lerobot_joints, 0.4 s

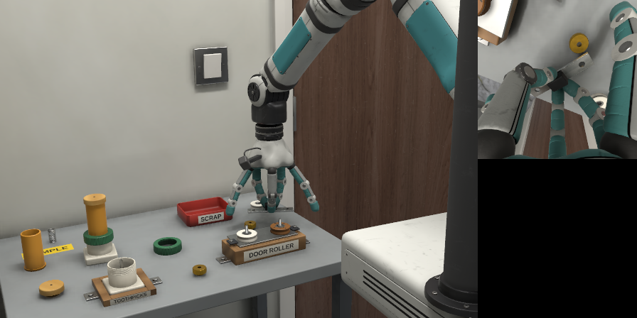R joints -13 34 97 0 49 32, 606 126 49, -1 0 -100, 94 -33 -1, 14, tips 0 -14 147, 89 -29 145, 8 13 146, -8 13 146, -92 -30 144. Torso joints 666. Base. Camera -524 627 499, 90 -34 -27, -36 -93 -3
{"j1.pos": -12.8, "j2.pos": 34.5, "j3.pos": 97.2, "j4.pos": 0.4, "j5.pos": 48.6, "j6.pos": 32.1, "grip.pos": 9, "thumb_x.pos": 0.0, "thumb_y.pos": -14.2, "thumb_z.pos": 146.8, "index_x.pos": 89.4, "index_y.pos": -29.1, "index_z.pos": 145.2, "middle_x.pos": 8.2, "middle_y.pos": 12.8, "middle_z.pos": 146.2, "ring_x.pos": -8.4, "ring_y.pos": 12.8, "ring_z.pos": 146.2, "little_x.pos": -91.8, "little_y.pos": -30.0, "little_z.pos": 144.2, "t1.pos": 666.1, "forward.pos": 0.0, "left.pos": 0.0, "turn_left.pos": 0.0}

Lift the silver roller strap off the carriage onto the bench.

{"j1.pos": -11.5, "j2.pos": 39.5, "j3.pos": 93.8, "j4.pos": -0.1, "j5.pos": 46.6, "j6.pos": 34.5, "grip.pos": 0, "thumb_x.pos": 0.0, "thumb_y.pos": -3.2, "thumb_z.pos": 139.8, "index_x.pos": 88.7, "index_y.pos": -29.0, "index_z.pos": 145.5, "middle_x.pos": 7.1, "middle_y.pos": 3.9, "middle_z.pos": 142.2, "ring_x.pos": -7.2, "ring_y.pos": 3.9, "ring_z.pos": 142.1, "little_x.pos": -89.4, "little_y.pos": -28.8, "little_z.pos": 144.4, "t1.pos": 666.1, "forward.pos": -0.2, "left.pos": 0.0, "turn_left.pos": 0.0}
